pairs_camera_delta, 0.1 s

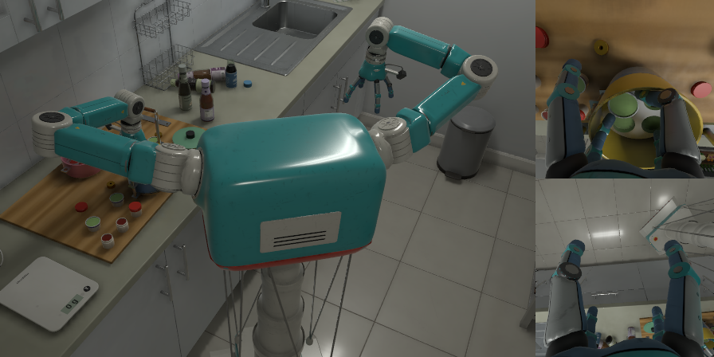R 312 -252 1623, -2 75 66, -98 12 -17, 126, tips 0 -73 123, 72 0 123, 0 72 123, -72 0 123. L -420 -54 1661, -8 76 64, -34 -62 70, 42, tips 0 27 123, 76 0 122, 0 -29 123, -75 0 121. Base. Camera 1167, 2 -75 -66

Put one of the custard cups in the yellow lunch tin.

R: position x=+0 y=+0 z=+0 | L: position x=+0 y=-3 z=-3 grip=+5 thumb thumb_x=+0 thumb_y=+2 thumb_z=+0 index index_x=+1 index_y=+0 index_z=-1 middle middle_x=+0 middle_y=-3 middle_z=+0 ring ring_x=-1 ring_y=+0 ring_z=-1 | base forward=+0 left=+0 turn_left=+0.0
